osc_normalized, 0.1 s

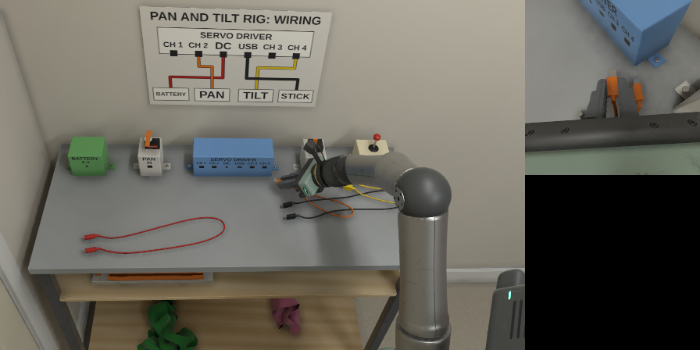R 566 -265 46, 74 13 -66, 17 -99 0, 14. Camera 88 599 1154, 36 -57 -74, -80 -60 7

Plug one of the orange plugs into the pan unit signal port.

[0.067, 0.108, 0.047, 0.002, -0.001, -0.075, 0.87]
